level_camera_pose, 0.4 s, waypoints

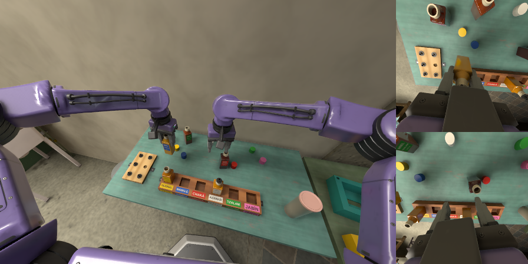R 83 448 335, -1 100 0, 100 1 -1, 60. L -132 442 371, 0 100 0, 95 0 -31, 38. Base. Head 5 46. Camera 1360, 0 72 69, 100 0 0
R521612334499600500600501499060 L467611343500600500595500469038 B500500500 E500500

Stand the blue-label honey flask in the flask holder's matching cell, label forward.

R532617337500600500600500500060 L484613318500600500597500476030
